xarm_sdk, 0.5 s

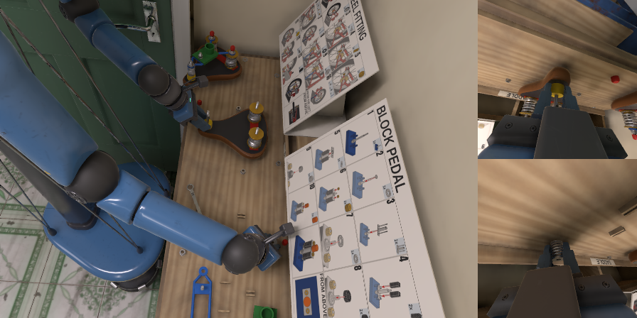R 596 -283 35, 44 37 -82, -64 77 0, 23. L 392 64 71, 57 10 -82, -18 98 0, 25. Base. Camera 432 -544 865, 7 52 -85, 99 3 11
right.set_servo_cartesian([596.0, -283.2, 34.9, -179.8, 34.9, -139.8])
right.set_gripper_position(210)
left.set_servo_cartesian([392.4, 64.2, 71.2, 179.8, 35.2, -169.8])
left.set_gripper_position(226)
base.move(0.0, 0.0, 0.0)

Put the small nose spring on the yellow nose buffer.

right.set_servo_cartesian([595.9, -283.2, 35.1, -179.8, 34.9, -139.8])
right.set_gripper_position(134)
left.set_servo_cartesian([392.6, 64.8, 68.4, 179.9, 35.2, -169.9])
left.set_gripper_position(316)
base.move(-0.1, 0.0, 0.0)
